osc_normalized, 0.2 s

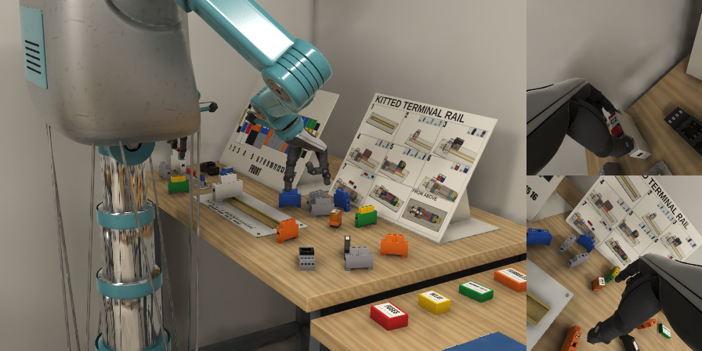R 367 -173 943, 0 0 -100, 100 -1 0, 61, tips 15 -5 124, 15 98 125, 6 44 74. L 332 471 883, 0 1 -100, -3 -100 -1, 29, tips 15 -15 124, 15 -74 125, 6 -43 74. Base. Camera -498 -1468 1402, 48 83 -27, 87 -50 0

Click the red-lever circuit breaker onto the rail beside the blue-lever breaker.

[0.000, 0.000, 0.000, 0.000, 0.000, 0.000, -0.27, 0.000, 0.000, 0.000, 0.000, 0.000, 0.000, 0.000, 0.000, 0.000, 0.000, 0.000, 0.000, 0.000, 0.000, 0.000, 0.77, 0.009, -0.093, -0.013, 0.010, 0.076, -0.015, 0.000, 0.000, -0.017, 0.000, 0.000, 0.000]
